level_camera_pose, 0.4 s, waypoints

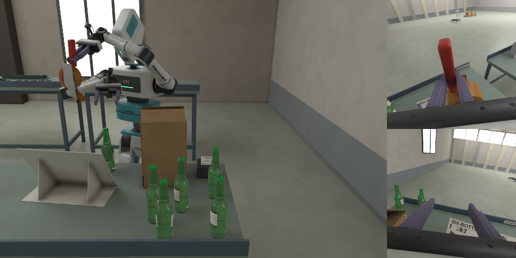R -426 385 1447, 14 24 -96, -99 0 -14, 88. L -600 194 1522, -39 43 -81, -91 -6 41, 22. Base. Camera 1592, 0 34 94, 100 -1 0
R393596612514524404401500486088 L350548630461543419409494541022 B500500500

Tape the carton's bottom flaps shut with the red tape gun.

R394596612514524404401500486088 L350548631461543419409494541000 B491500635
